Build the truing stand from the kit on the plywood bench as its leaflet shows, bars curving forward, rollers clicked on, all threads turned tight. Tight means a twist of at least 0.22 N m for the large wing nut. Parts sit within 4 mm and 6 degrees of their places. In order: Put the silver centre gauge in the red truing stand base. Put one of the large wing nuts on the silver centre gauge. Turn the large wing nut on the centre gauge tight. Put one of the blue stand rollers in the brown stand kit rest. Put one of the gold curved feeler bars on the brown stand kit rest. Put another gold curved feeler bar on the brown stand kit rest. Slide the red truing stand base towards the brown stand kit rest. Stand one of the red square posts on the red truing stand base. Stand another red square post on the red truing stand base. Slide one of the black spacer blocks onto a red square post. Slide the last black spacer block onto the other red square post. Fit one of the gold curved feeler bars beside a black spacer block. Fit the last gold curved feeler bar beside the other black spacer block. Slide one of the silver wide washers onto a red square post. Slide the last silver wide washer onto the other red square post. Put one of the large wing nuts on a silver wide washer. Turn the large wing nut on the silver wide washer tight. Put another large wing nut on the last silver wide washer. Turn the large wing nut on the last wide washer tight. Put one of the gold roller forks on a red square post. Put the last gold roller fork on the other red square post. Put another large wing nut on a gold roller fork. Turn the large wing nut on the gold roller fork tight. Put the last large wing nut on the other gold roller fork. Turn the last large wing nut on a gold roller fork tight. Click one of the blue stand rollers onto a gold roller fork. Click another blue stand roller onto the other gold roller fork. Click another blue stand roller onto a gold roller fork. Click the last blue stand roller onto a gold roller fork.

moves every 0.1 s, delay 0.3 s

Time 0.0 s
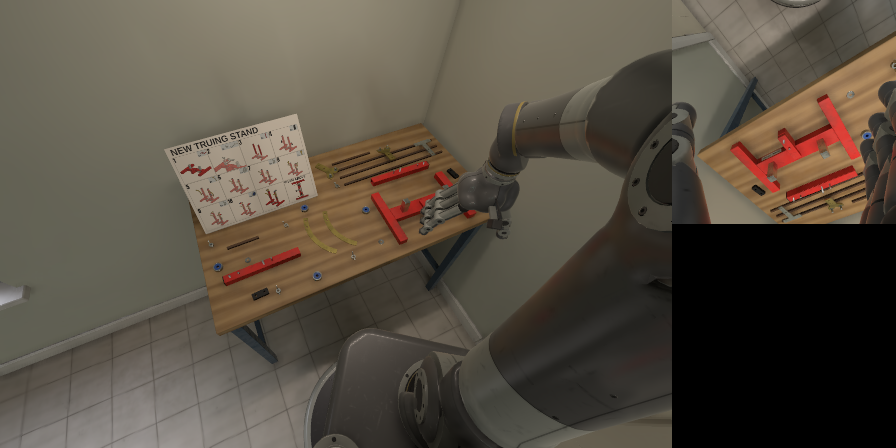C557 R580648344500600500403500522152t500408676i530590678m500590678r470590678e551524266

hold
B504500495
B514500483
B528499467
R502501503 B541498453
B551497443
B557497436
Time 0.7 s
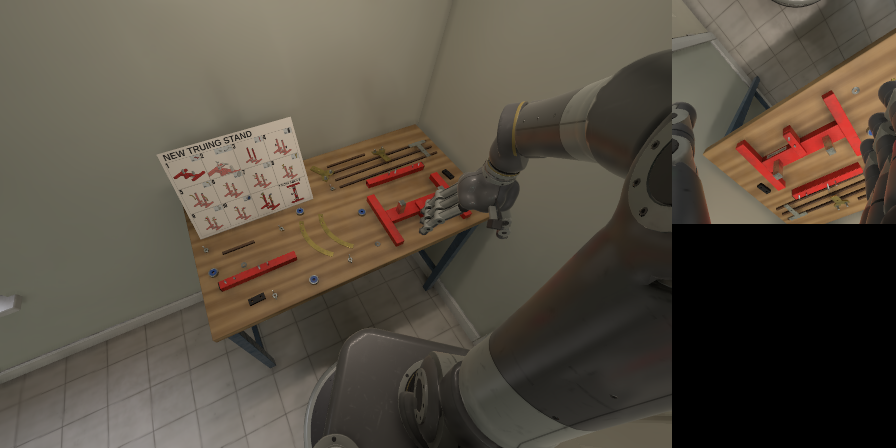C557 R580647344500600501403500522152t500408676i530590678m500590678r470590678e551524266

B559496432
R501501500 B558496433
B553497440
B545498450
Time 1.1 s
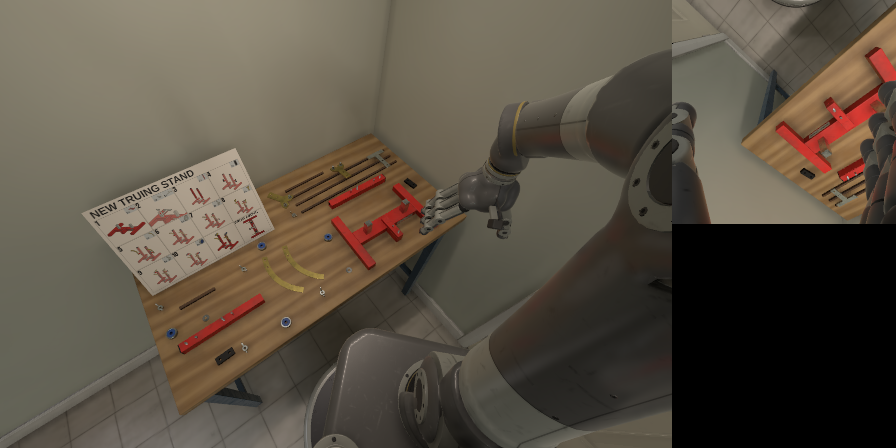C557 R580647344500600500403500522152t500408676i530590678m500590678r470590678e550524263

B534499461
B521499476
R499499498
R498498498 B502500506
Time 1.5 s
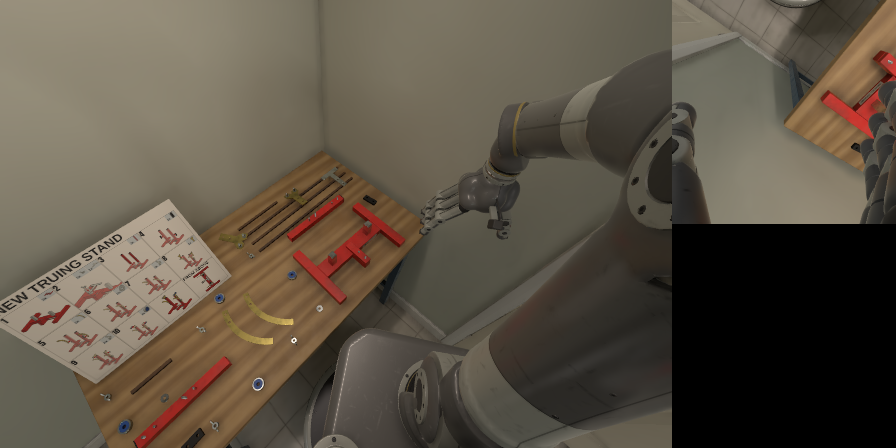C557 R580648344500600500403500522152t500408676i530590678m500590678r470590678e550524264

B502500518
B504500529
R500501502 B505500540
R499500500 B506500549
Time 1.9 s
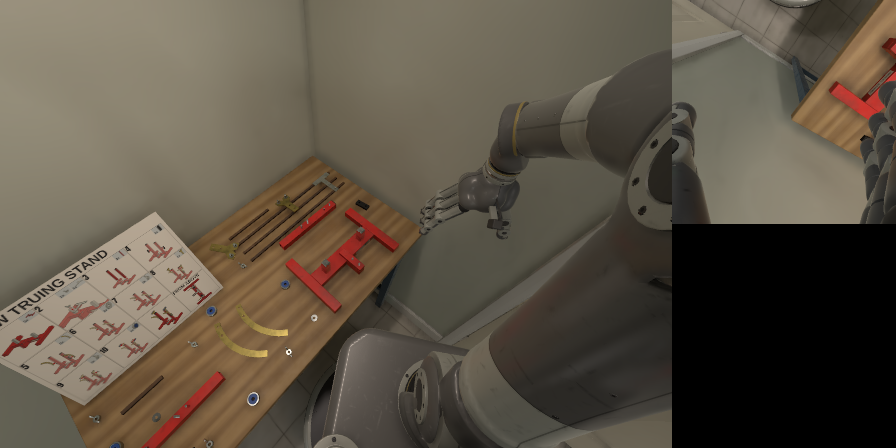C557 R580647344500600500403500522152t500408676i530590678m500590678r470590678e552524267

B508500558
R499500500 B509500565
B510500571
B510500575
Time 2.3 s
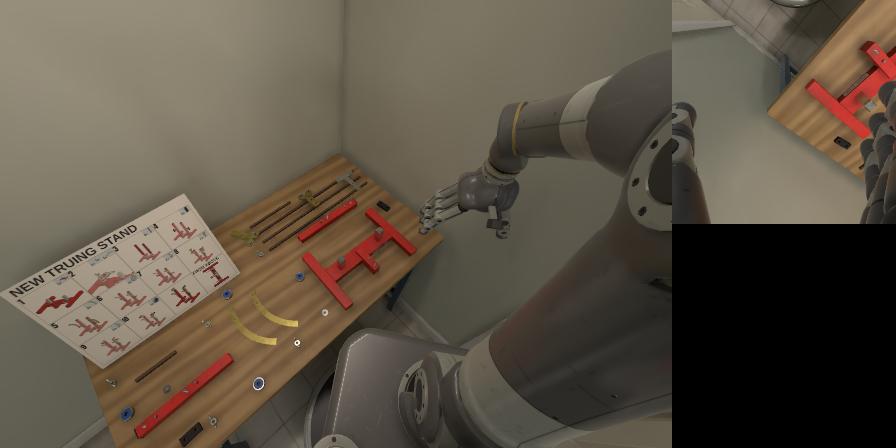C557 R580647344500600500403500522152t500408676i530590678m500590678r470590678e552524266

B511500578
B511501579
B511501579
B510501576
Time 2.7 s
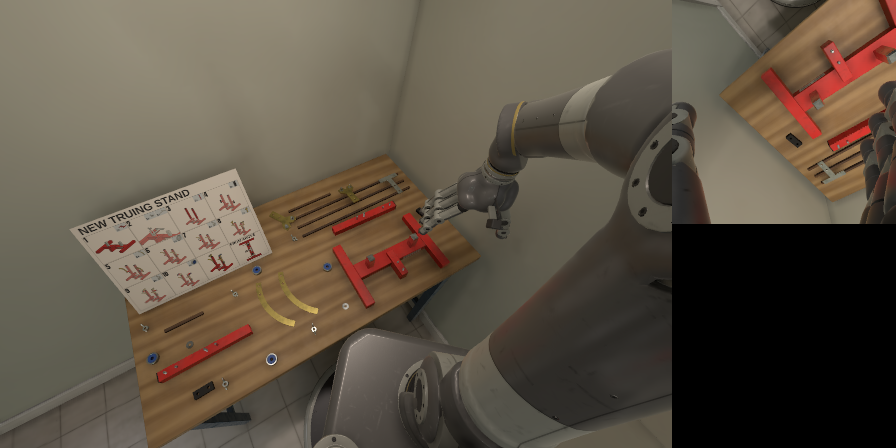C557 R579648344500600500403500522152t500408676i530590678m500590678r470590678e552524265

B510500571
R500500500 B509500566
B508500560
B507500551
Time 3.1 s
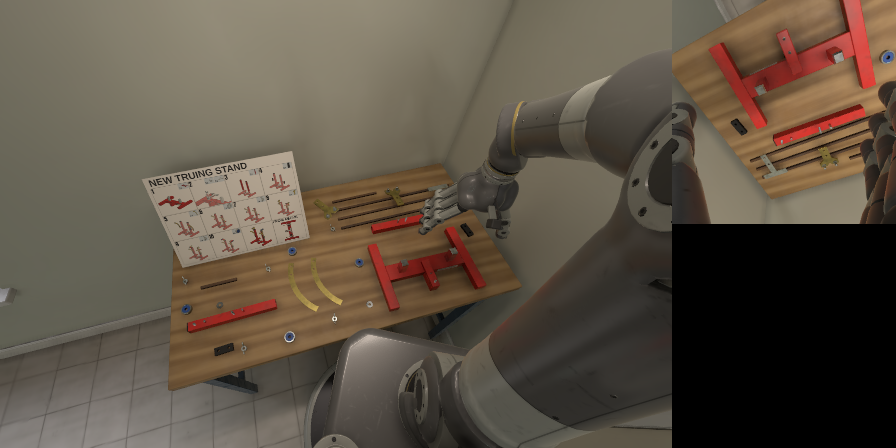C557 R579648344500600500403500522152t500408676i530590678m500590678r470590678e552524266

B506500541
R501500499 B505500530
B503500519
B501500508
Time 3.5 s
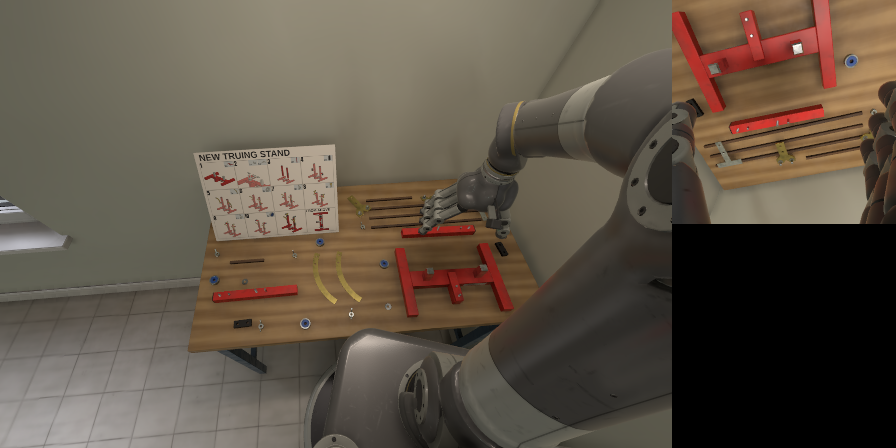C557 R579648344500600500403500522152t500408676i530590678m500590678r470590678e552524266

R501500499
hold
hold
hold
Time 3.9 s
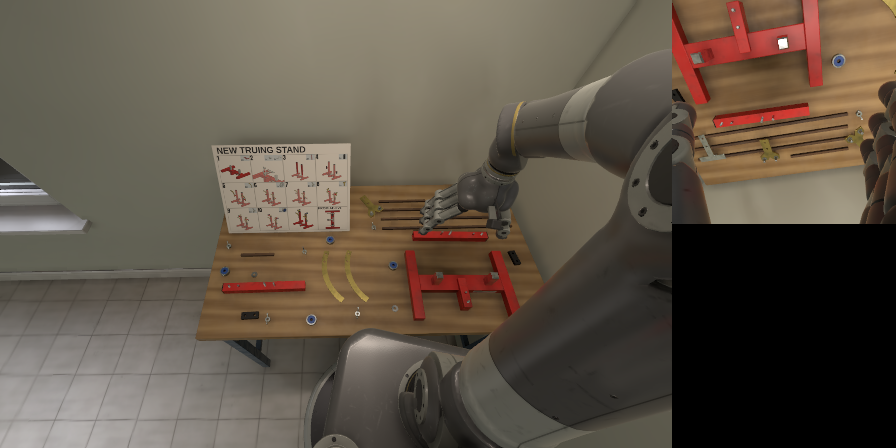C557 R580648344500600500403500522152t500408676i530590678m500590678r470590678e551524266

hold
Ri500502499r500502499
Ri500510495r500510495
Ri500520490r500520490
Ri500523487r500523487
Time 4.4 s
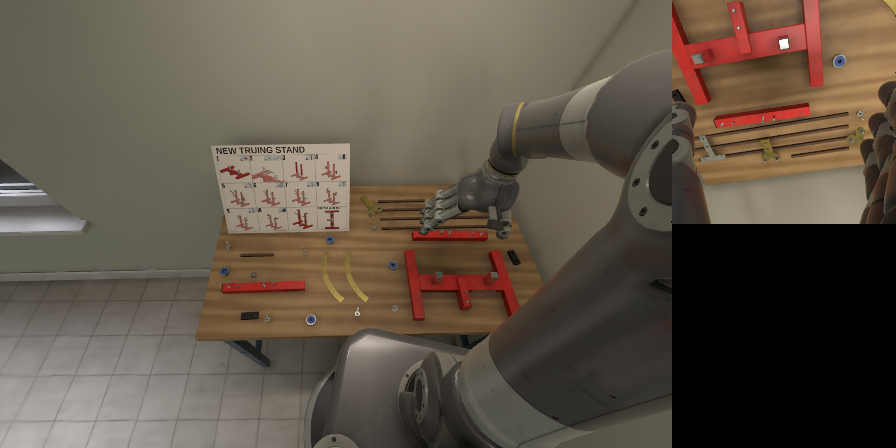C557 R580648344500600500403500522152t500408676i530590678m500590678r470590678e551524266

Ri500524484r500524484
hold
Ri500509492r500509492
hold
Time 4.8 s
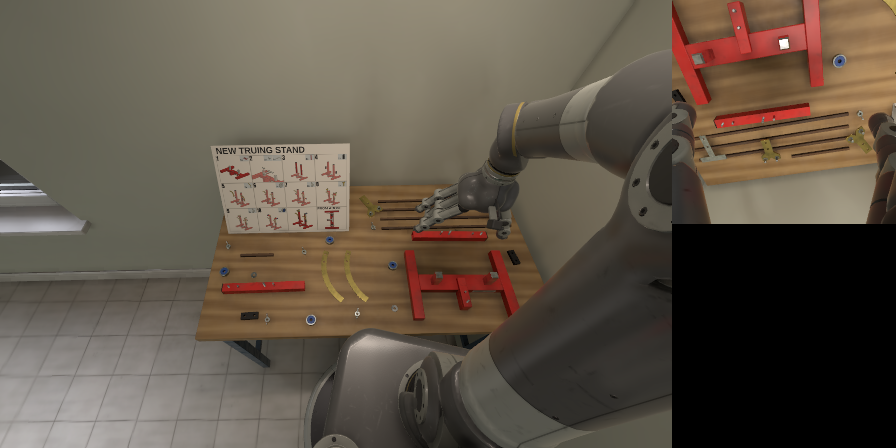C557 R580648344500600500403500522152t500407676i530608669m500590678r470608669e551524266

Ri500502498r500502498
R505504504500499500500t500508500m500493500
R516513512500498500500t500512500m500488500
R529523522500498500500t500511500m500489500
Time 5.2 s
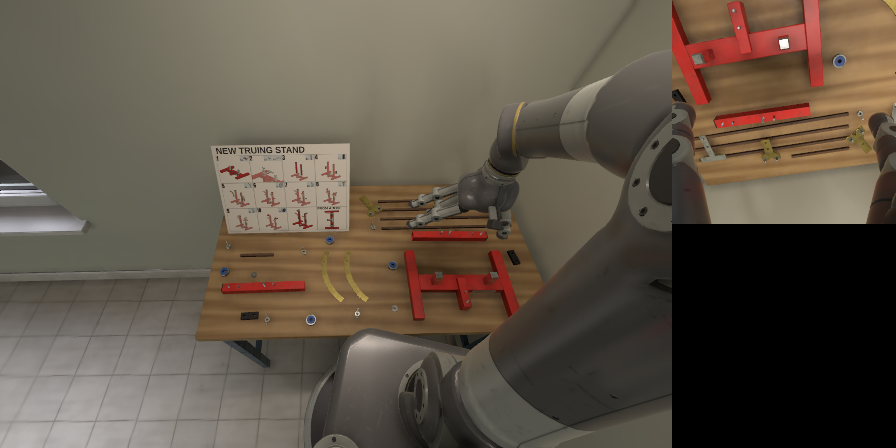C557 R580648344500600500403500522152t500407676i530623658m500590678r470623658e551524266

R540532530500497500500t500509499m500490499
R546537533500496500500t500507499m500489499
R548538533500495499500t500507500m500489500
R548538533501495499500t500507500m500488500
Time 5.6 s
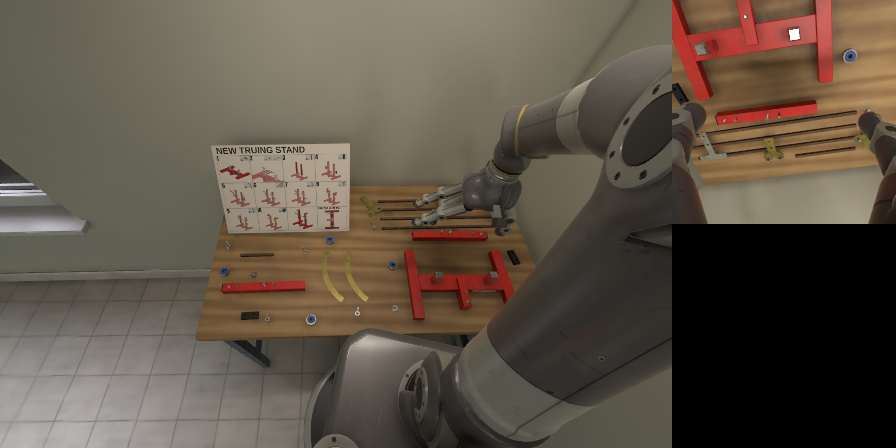C557 R586653349500600500402500520137t500418677i530625656m500579679r470625656e554526276

R547537534502496499500t500507500m500487500
R547537534502496499500t500508500m500488500
R547536534501495499500t500508499m500488500
R548536535501496499500t500508499m500488498
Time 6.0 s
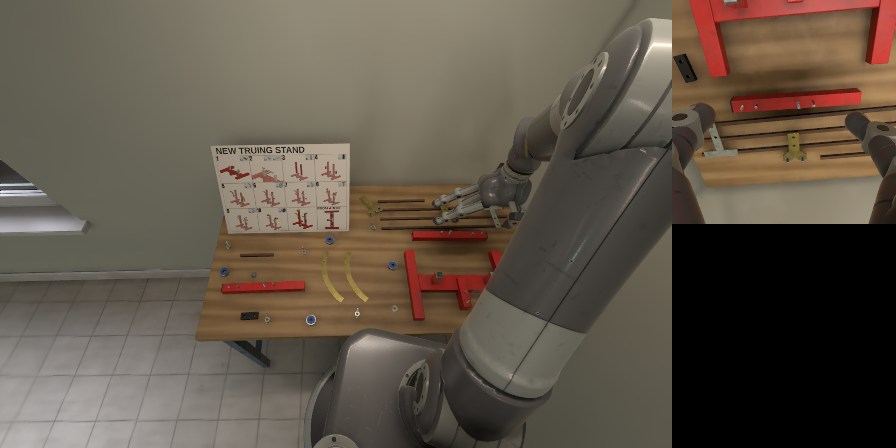C557 R607670363500600498401500513116t500426676i530625656m500566678r470625656e566538300

R548536535502496500500t500509500m500488494
R545534533502495500500t500509500m500488488
R539531528502496499500t500510500m500487484
R529526521502497499500t500510500m500489489
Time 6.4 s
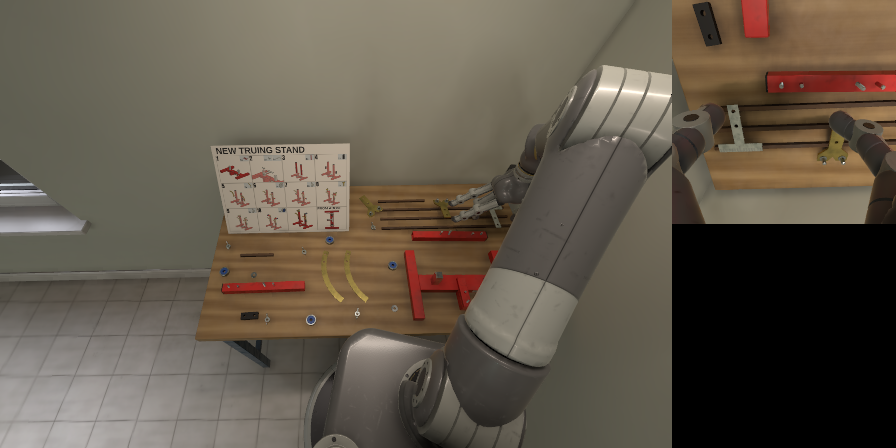C557 R628686378500600498400500507091t500435676i530625657m500550678r470625656e581556317

R517520513502497499500t500510498m500497494
R508513507t500512491m500498498
R503505503501499499500t500512487m500497500
Rt500512484m500497500
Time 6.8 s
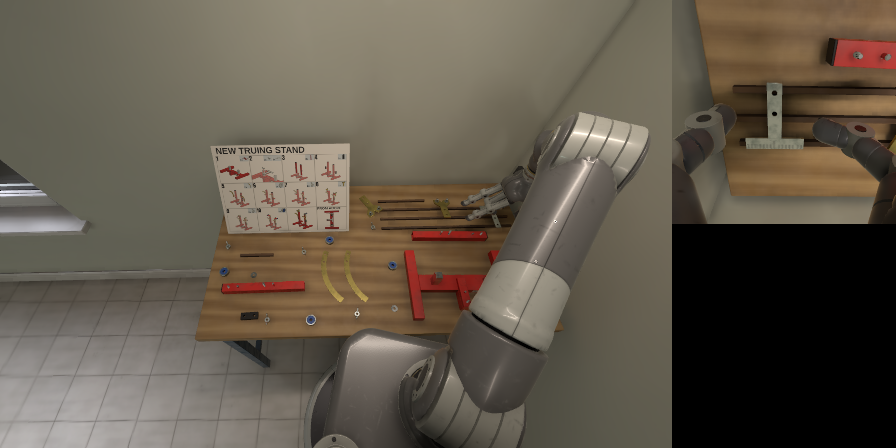C557 R644700390499600499400499501064t500445676i530625657m500533662r470625657e593577325

R500500500t500511489
Rt500505500i500498502m500494498r500498502
Rt500494505i500500501m500499500r500500501
Rt500498500m500501500
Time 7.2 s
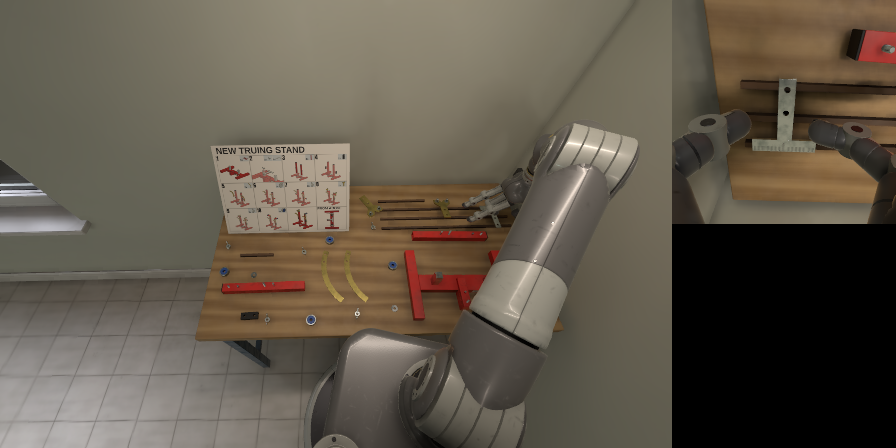C557 R646703392500600499400500499045t500461664i530625657m500530660r470625657e595581327

R500501500t500501497m500499501
R499511499501500500500t500504496m500495500e499504503
R498522497t500503498m500495500
R497524497501499500500i500501499m500495500
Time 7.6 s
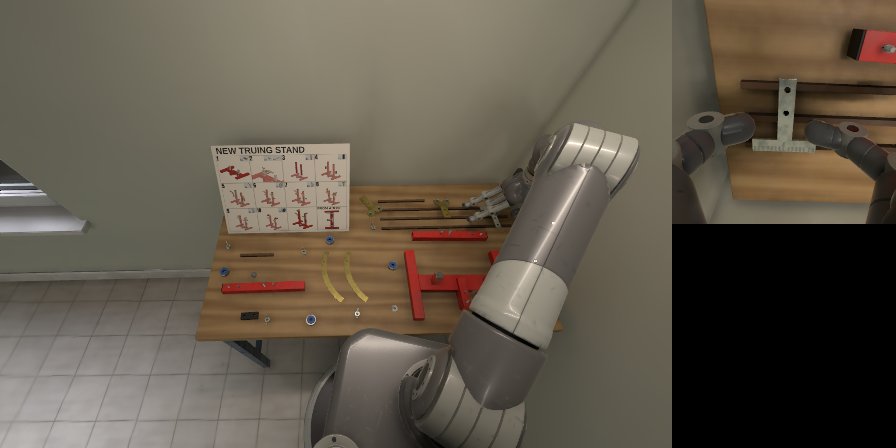C557 R646703392500600500400500499041t500463662i530625657m500528660r470625657e595581327

R498518499t500506499m500495500
R499512499501500500500t500506500m500495500
R500507500t500506500m500495500
R501503500t500505500m500495500
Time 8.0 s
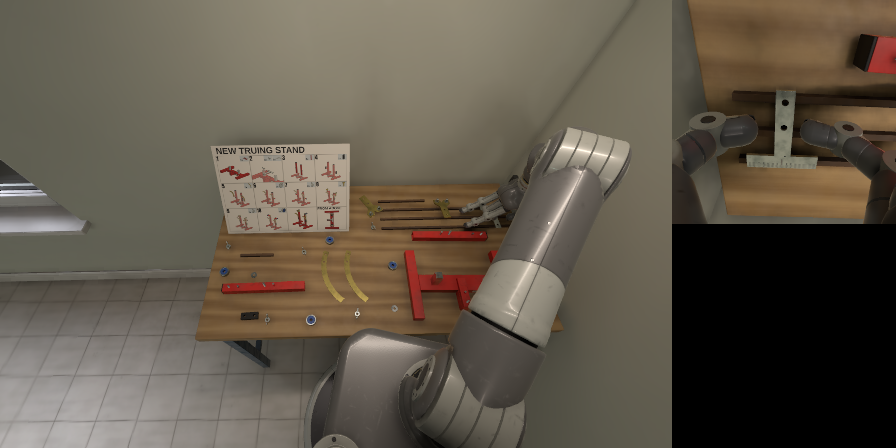C557 R646711391500600501400500498033t500466658i530624658m500523660r470624658e595584328

Rt500505500m500495500
R500500500t500505500m500495500
Rt500505500m500495500
Rt500505499m500501500
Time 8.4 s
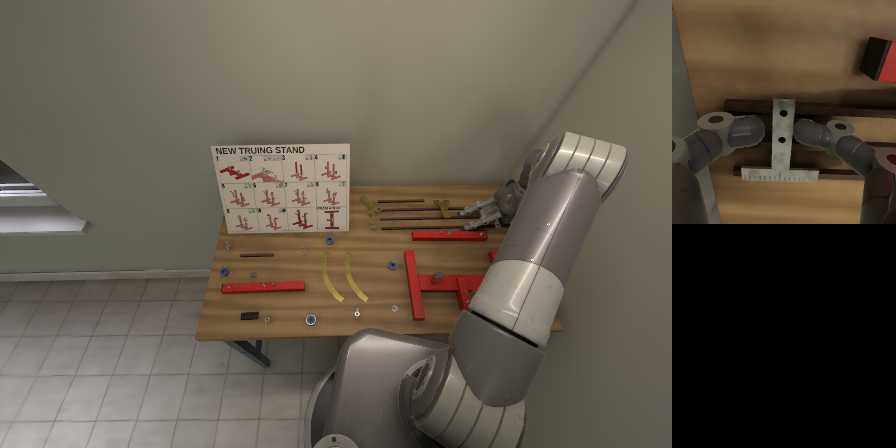C557 R645715391500600501400500498021t500473658i530623659m500517660r470624658e596586328

Rt500505499
Rt500501499m500498499
Rt500502498i500499500m500493497r500499501
Ri500498502r500497502
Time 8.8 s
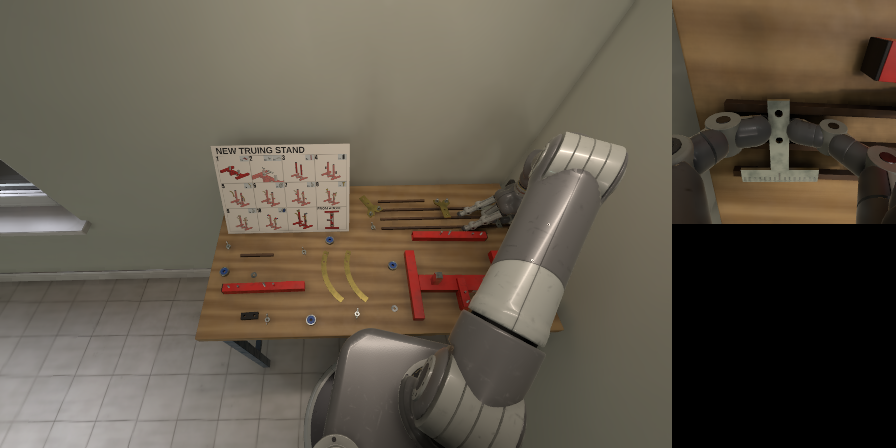C557 R646715391500600502400500498011t500478658i530623659m500513660r470624658e596586328

Rm500494498r500497503
Rt500503498i500500499
R500499500r500496503
R500497500r500497502
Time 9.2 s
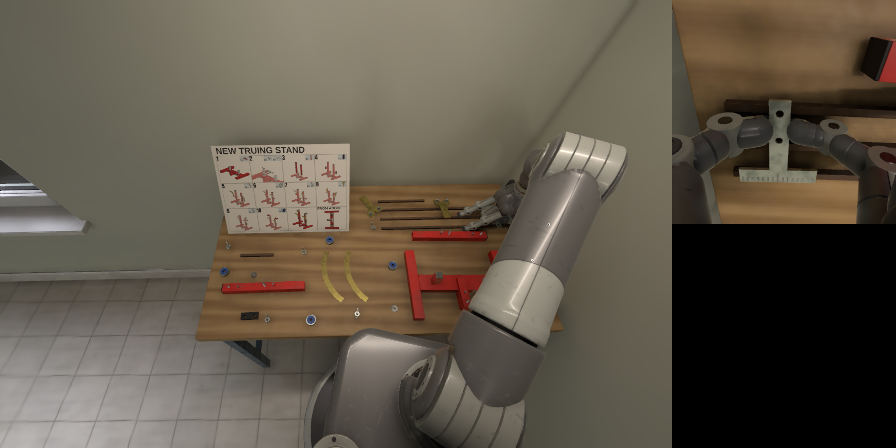C557 R646715391500600502400500498010t500479658i530620661m500512660r470622659e596586328

R500493500
R499489500i500504497r500497502
R495480498501500503500
R489470494502500507500
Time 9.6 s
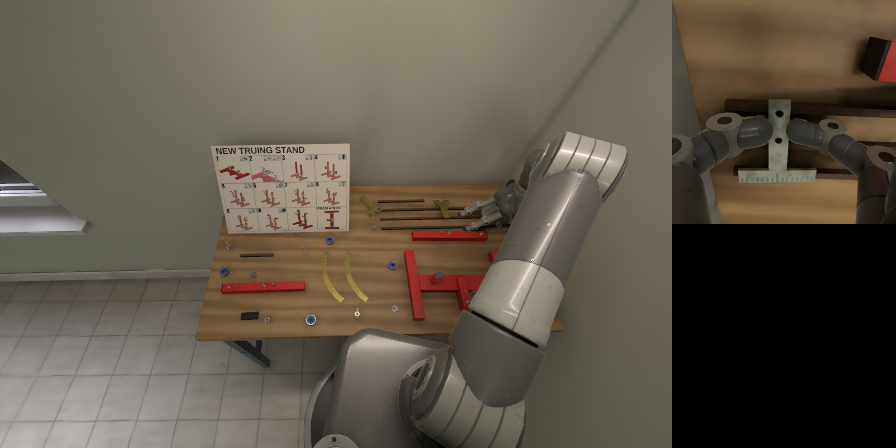C557 R645714391500600501400500498010t500479658i530615665m500512660r470618662e596586328

R479462488503501508500t500505498i500501499m500493496r500497502
R468458483503501508500
R459459480502501508500t500506498i500499501m500491495r500496503
R456464476501500507500i500497502m500490495r500496503e481457475
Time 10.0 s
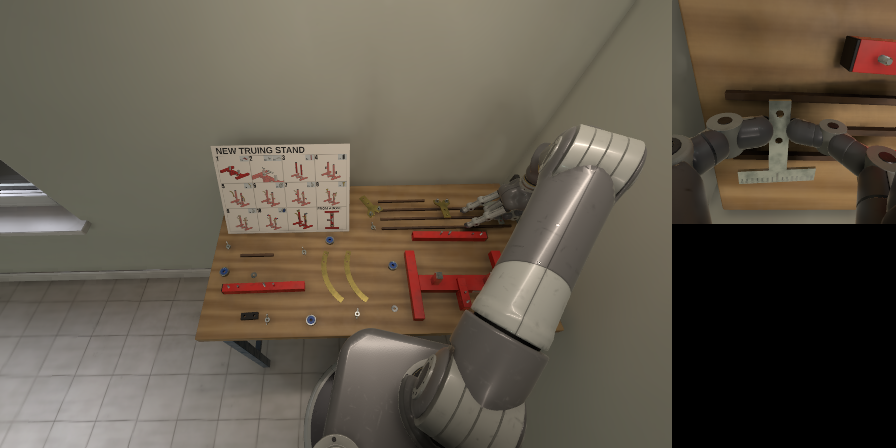C557 R643706390495600503400495498010t500479657i530618663m500512660r470616664e597579324

R455471472501500505500
R453476469500500504500t500507497m500488493r500496502
R453482464t500508497i500495503m500487493r500496502
R455489460499501502500i500494504m500486492r500496502
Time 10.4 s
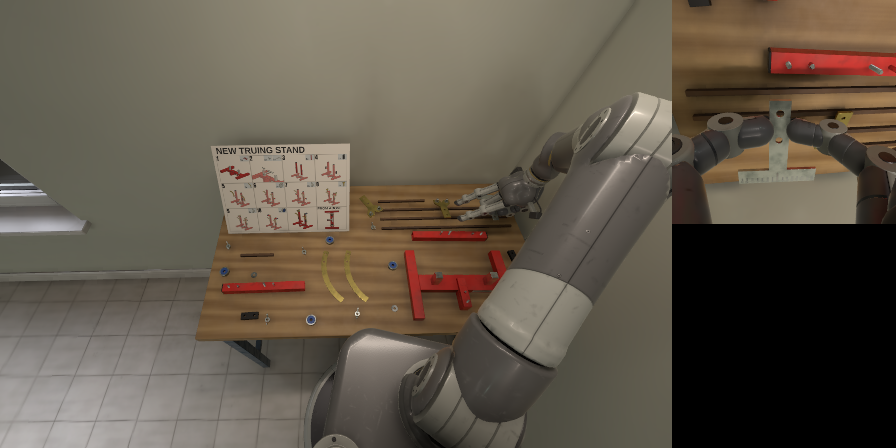C557 R627689381485599508401486499010t500479658i530617664m500512661r470612667e591559314

R458497455499501500500t500509496i500493504m500485491r500497502
R463503451498500499500i500493504m500484490r500497502
R470510449498500498500i500494504r500497502
R477517447498500497500t500510495i500495503m500483489r500496502
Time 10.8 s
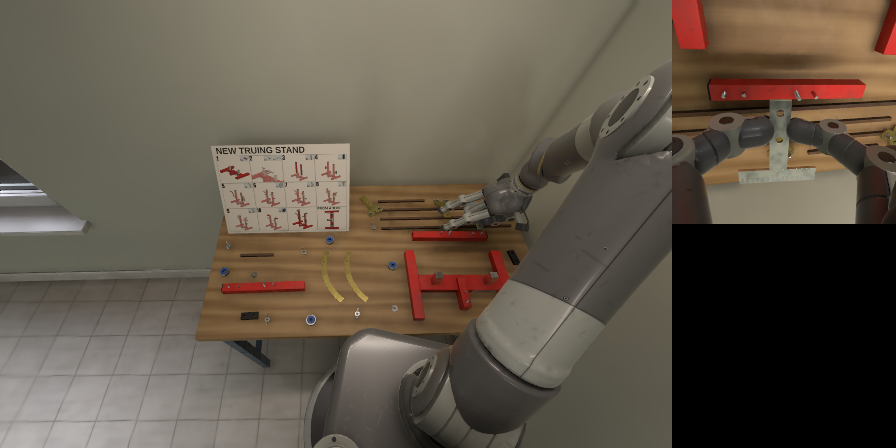C557 R607681366483598508402483500009t500480658i530611667m500512661r470607670e581543301

R485523446497501496500i500495503m500482489r500496502
R492527448497501495500
R498528455497500494500t500511494i500496502m500481487r500496502
R503526463497500494500
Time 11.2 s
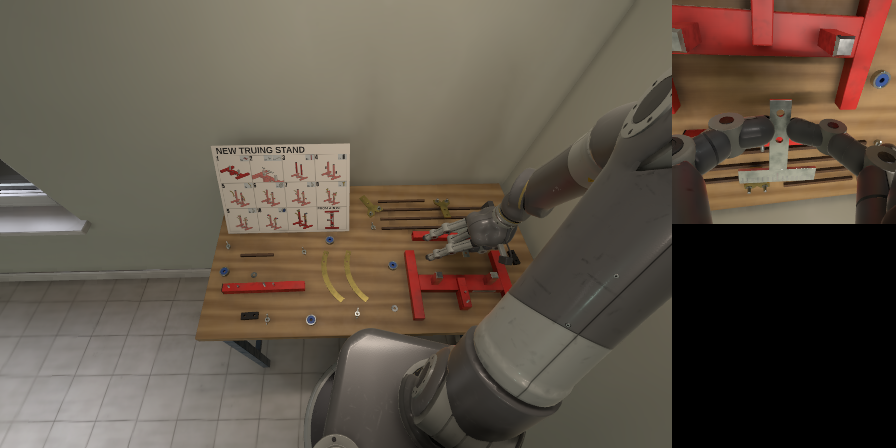C557 R593685344487599507401487500009t500480658i530604672m500512661r470603672e574535291

R504522474497500495500i500496502m500480486r500496502
R503517485498500496500
R502510493499500497500i500497501r500497502
R501504498
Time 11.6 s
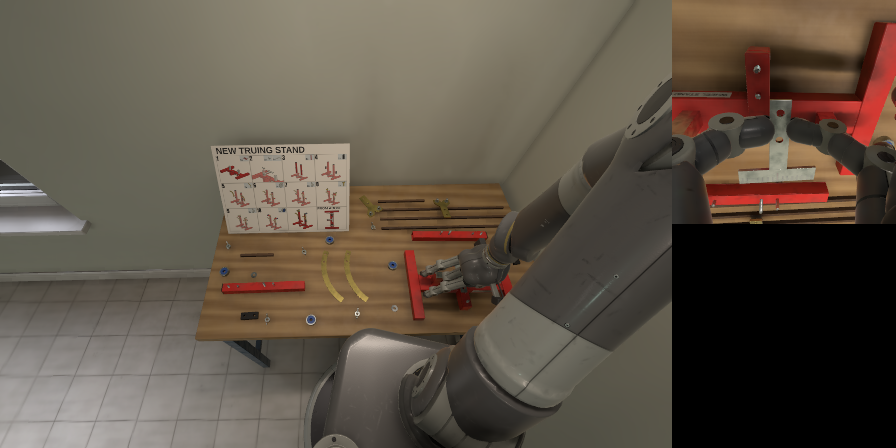C557 R592697324495600503400495502009t500480658i530599674m500512661r470599674e575536292

hold
hold
R504500500499500503500
R509501500499500505500e515504497
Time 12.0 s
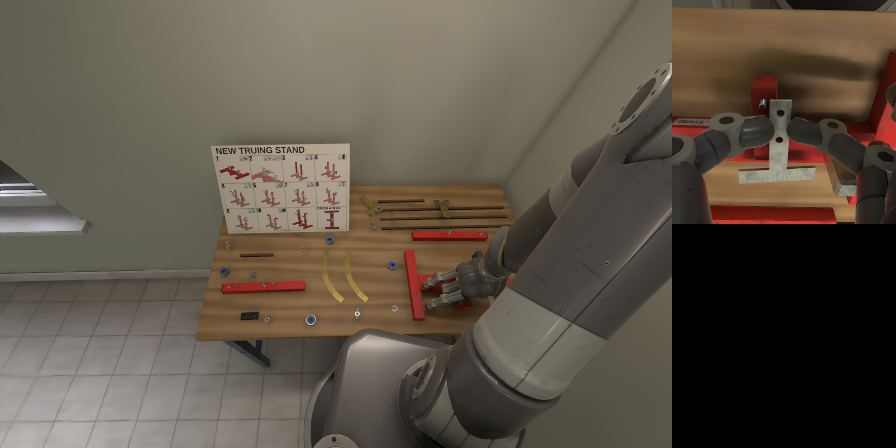C557 R593702319499600501400499502009t500480658i530595676m500512661r470596676e576538296

R510501500499500506500e516505497
R507501500499500506500
R504501500
R503501500
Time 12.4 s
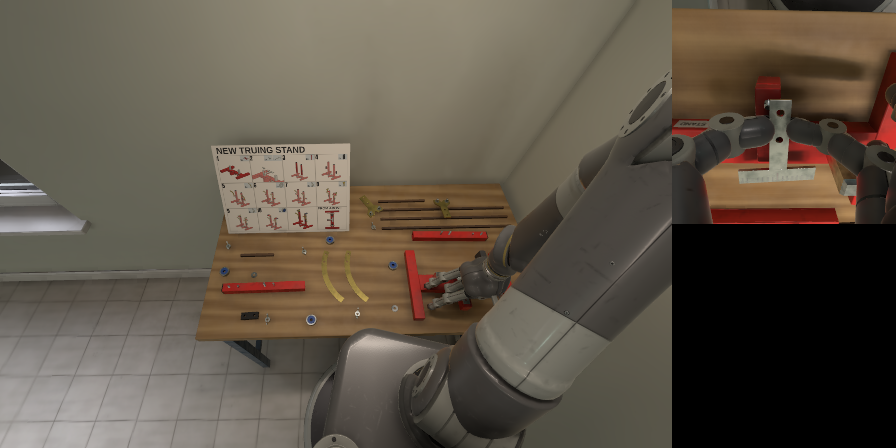C557 R595702320496600500400496502009t500480658i530595676m500512661r470595676e579539295

R501502500500500501500
R500503500
R500505499
R500505499
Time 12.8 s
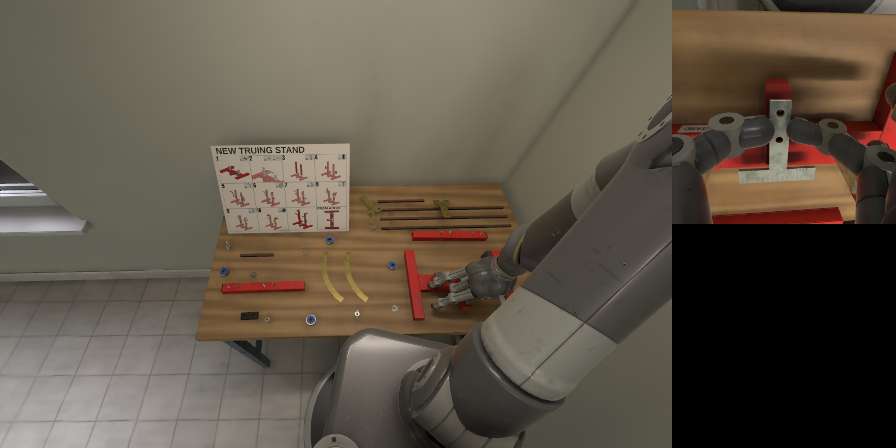C557 R597703319490600499400490502009t500480658i530595676m500512661r470595676e583541295

R500505500
R500504500i500499500m500479485r500499500
R500503500
hold
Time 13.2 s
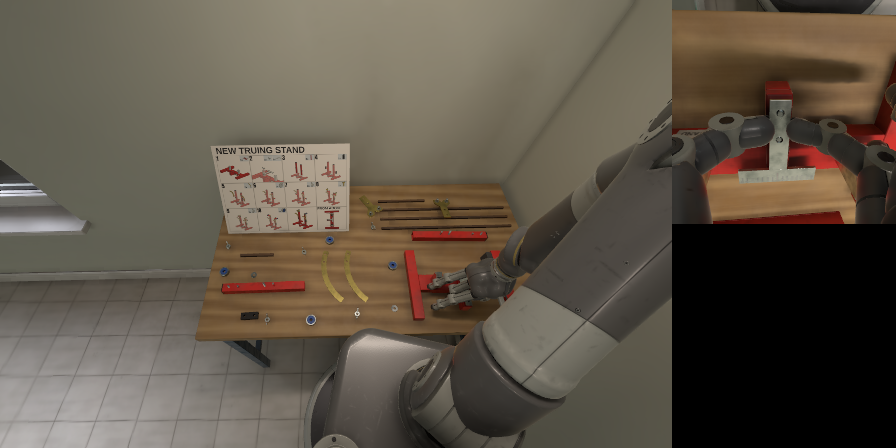C557 R597705319489599499401489502009t500480658i530595676m500512661r470595676e585542296

hold
R500500500t500508496m500484489
R500499500t500503499m500494497
Rt500499500m500501500
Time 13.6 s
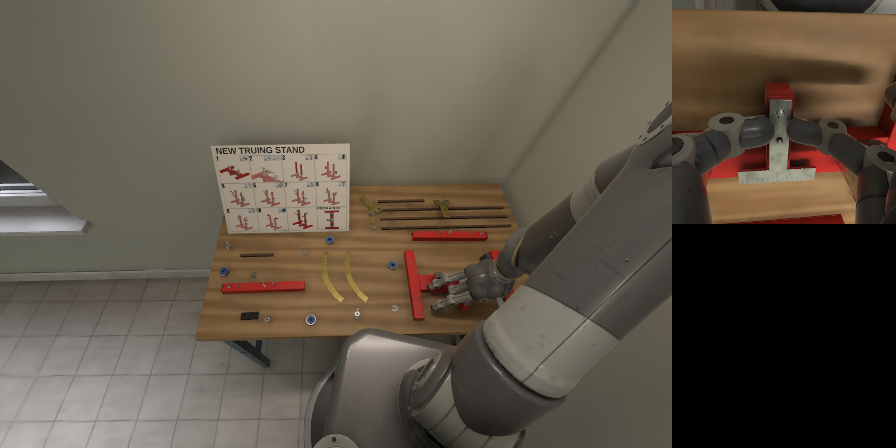C557 R597706319489599499401489502009t500480658i530594676m500512661r470594676e586543296

R500498500t500498500m500502500
R500497500t500496500m500504500
R500495500t500495500m500505500
R500489500i500513493m500509499r500514493
R501484500t500499500i500517491m500507499r500517491
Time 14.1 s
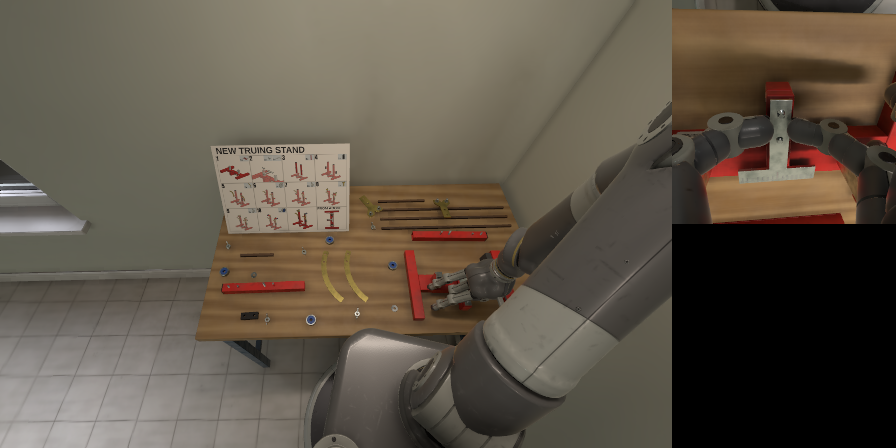C557 R597706319489599499401489502011t500479658i530594676m500513661r470594676e586543296

R501482499i500521488m500504499r500517490
R501484500i500514491r500516489
R501489500500500500500i500511492r500514490
R500494500i500509493r500510492
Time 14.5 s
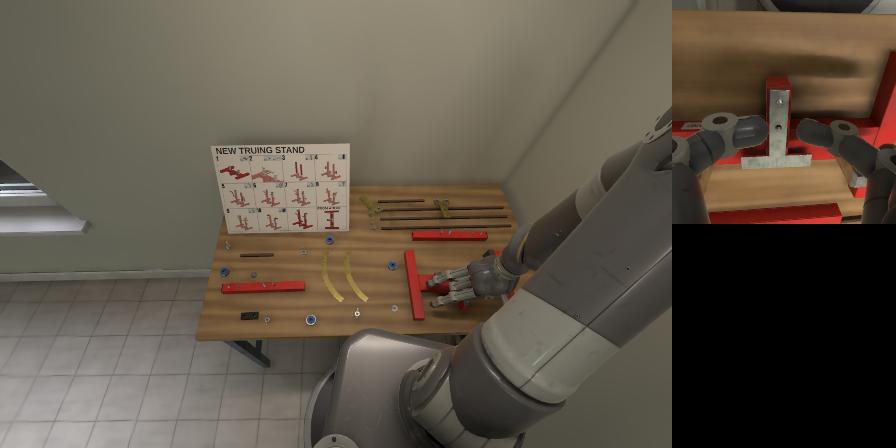C557 R597700319489599500401489502023t500475658i530607669m500521661r470608670e583540293

R500497500
hold
hold
Rr500501499
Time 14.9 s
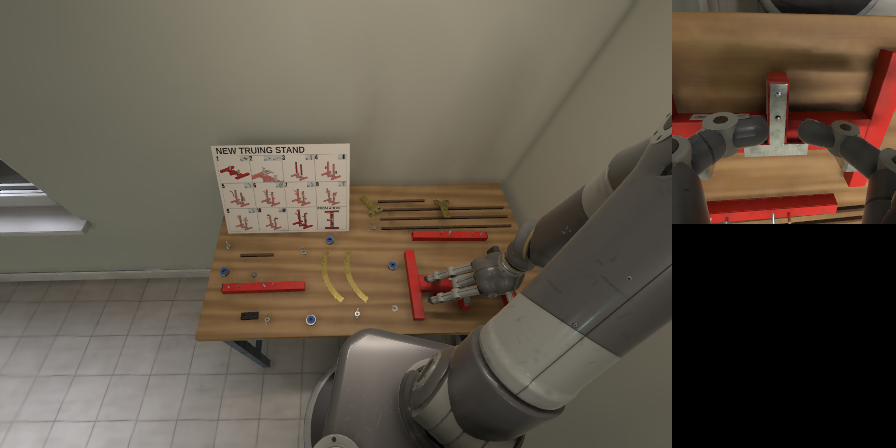C557 R597696319490599500401490502023t500475658i530623659m500522660r470623659e579537289

R498499502500499500500t500496500m500504500
R490494512500497500500t500494500m500507500
R479490524500495501500m500506500
R468488536499492501500
R461489545499490500500
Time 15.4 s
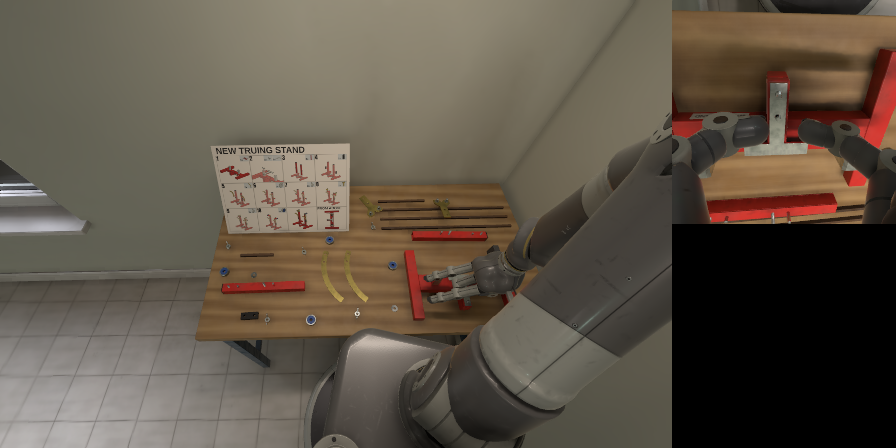C557 R597696320489599499401489501024t500475658i530625657m500522660r470624657e579536289

R457493549500490500500e477504520
R456499549501490501500e480508524
R457504548501490500500
R457507547501491499500
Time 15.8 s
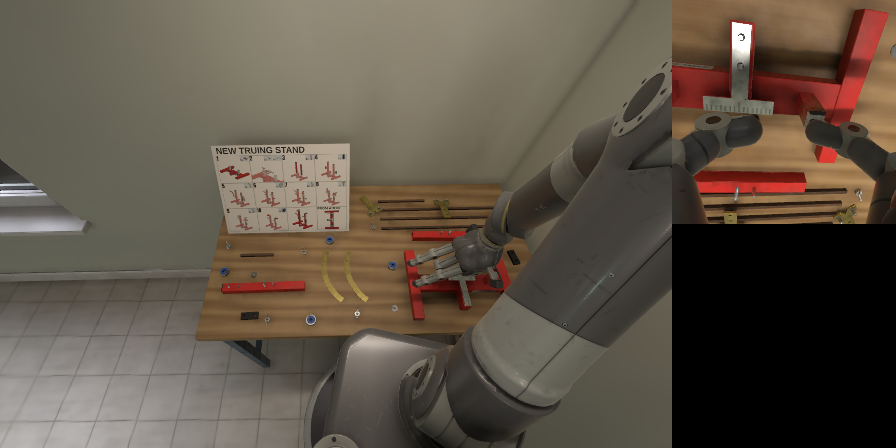C557 R584691335489599497401489490035t500470658i530624657m500528660r470625657e571536294

R456509547502491499500
R456510547502491499500
R456512547502491498500
R457514545502490497500
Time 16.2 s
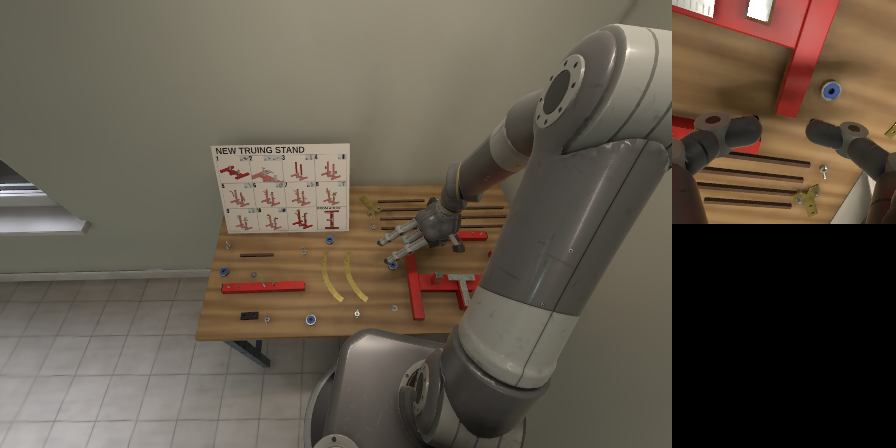C557 R565692356490599496404490476035t500470658i530624657m500528660r470625657e562540305

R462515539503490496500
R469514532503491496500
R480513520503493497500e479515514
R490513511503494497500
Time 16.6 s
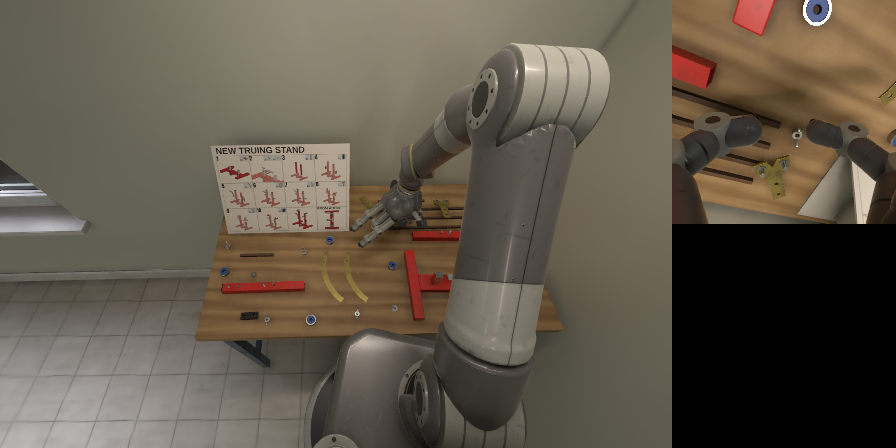C557 R546697376494600497408493462035t500470658i530624657m500528660r470625657e552550319

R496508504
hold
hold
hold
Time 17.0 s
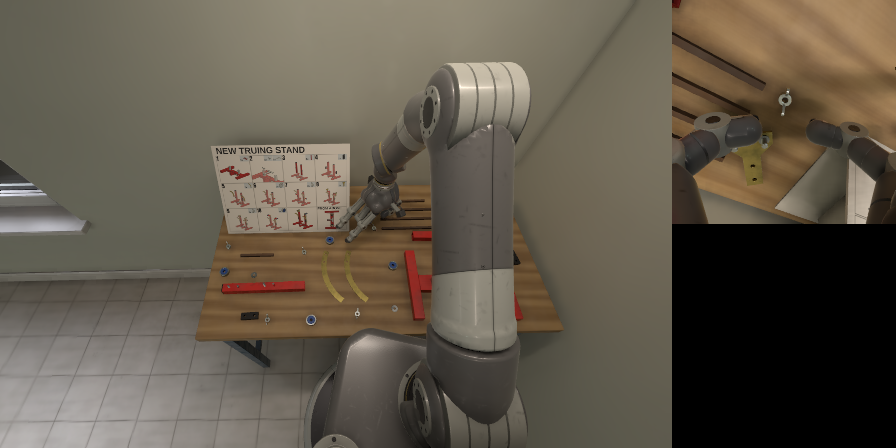C557 R536704387500600499413499451035t500470658i530624657m500528660r470625657e543557326

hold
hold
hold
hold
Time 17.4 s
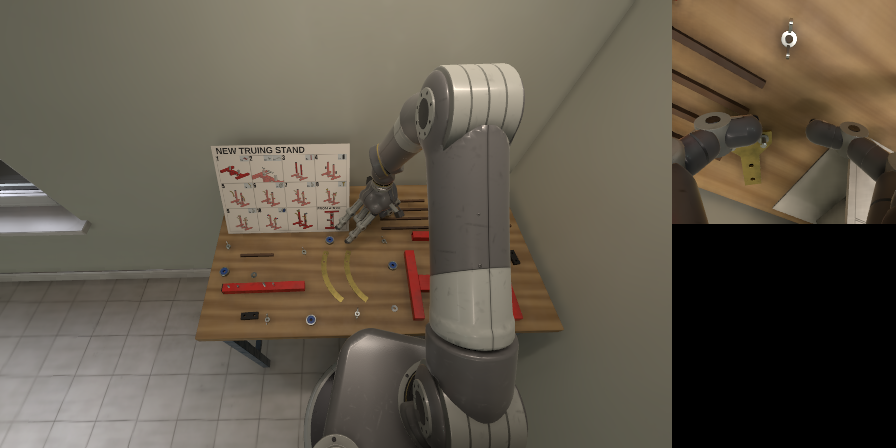C557 R536704387500600500413500451035t500470658i530624657m500528660r470625657e542557326

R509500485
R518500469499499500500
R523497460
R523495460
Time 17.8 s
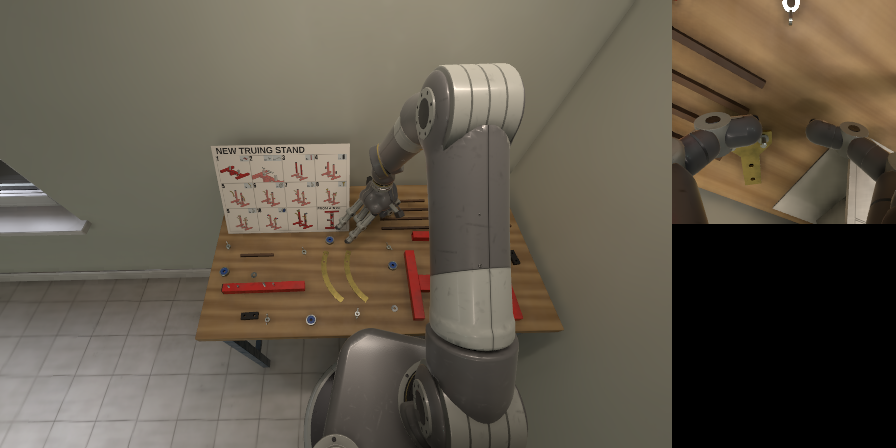C557 R536704387500600500413500451035t500470658i530624657m500528660r470625657e542557326

R517499470
R510503481500499500500
R504503492
hold
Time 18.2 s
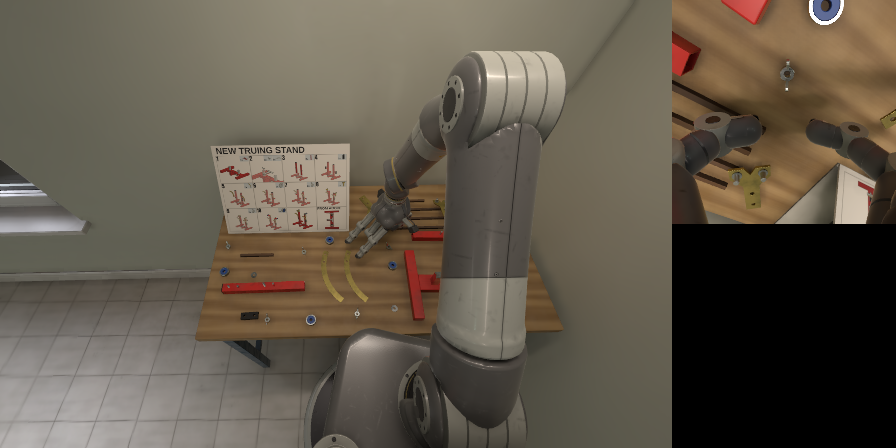C557 R545703371500600500414500450035t500470658i530624657m500528660r470625657e547550319

hold
R500513500t500507500m500495500
R499524499
R499524499m500495500
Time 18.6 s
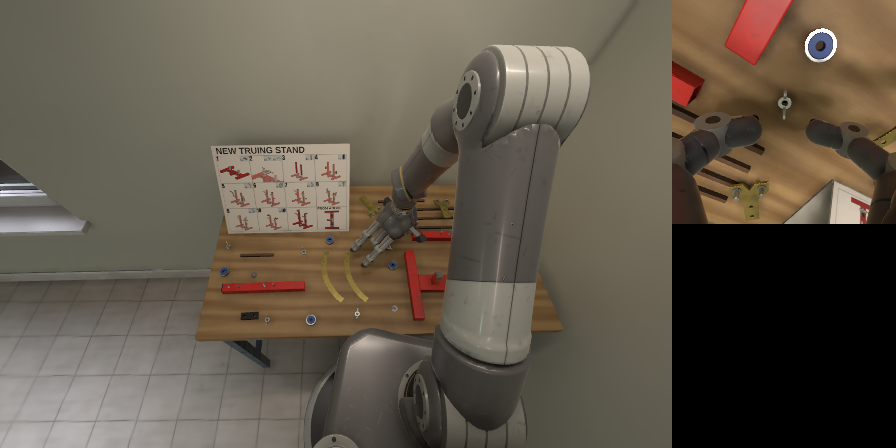C557 R548704366500600500414500449035t500470658i530624657m500528660r470625657e549549318

R499518500m500495500
R500512500t500502500m500495500
R500507500t500502500m500495500
R500503500t500503500m500495500
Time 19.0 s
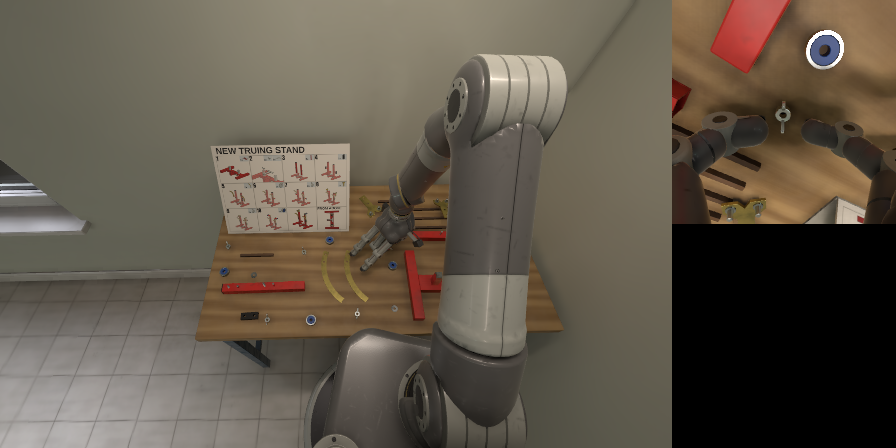C557 R547712366500600500414500449025t500475658i530624657m500524660r470625657e549554323

Rt500504500m500495500
Rt500504500m500495500
Rt500504499m500495500
Rt500505499m500495500
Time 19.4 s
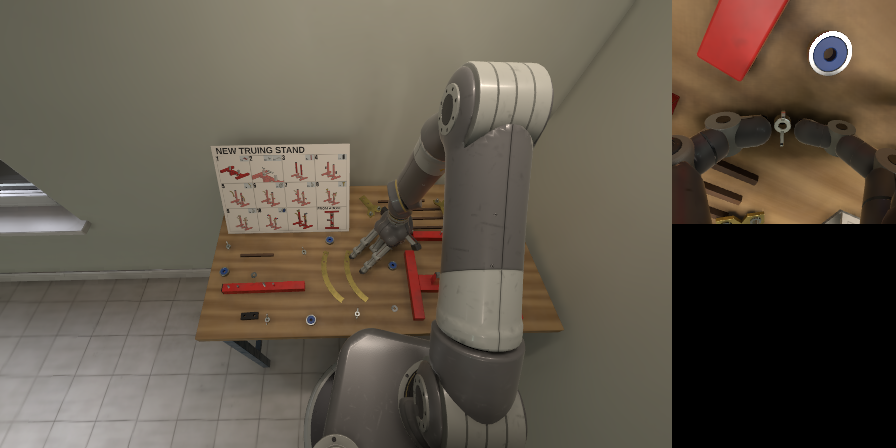C557 R547716366500600500414500449017t500478659i530624657m500518660r470625657e549556325

Rm500495500
Rt500500499m500498498
Rt500502497i500497502m500495496r500496504
Ri500495505r500493506
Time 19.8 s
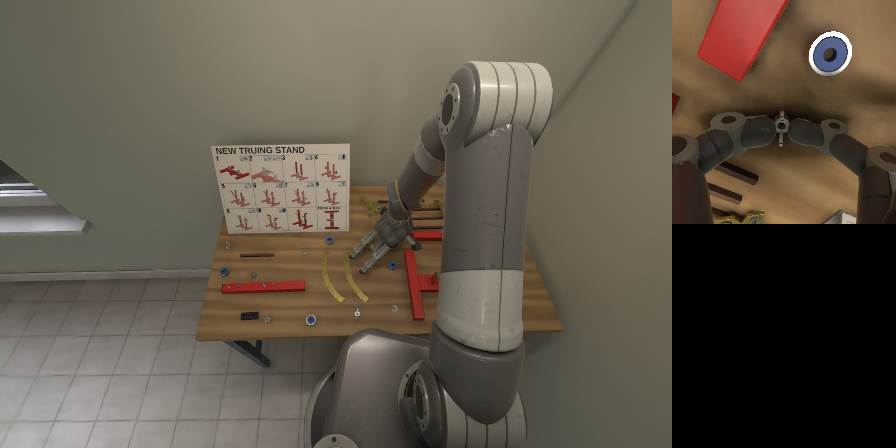C557 R547716366500600500414500449008t500482658i530624657m500513661r470625657e549556325

Rt500504498i500493506m500494497r500493506
Ri500492506r500493506
R500498500t500505498i500492506m500493497r500492506
R500497500i500492506m500492497r500492506
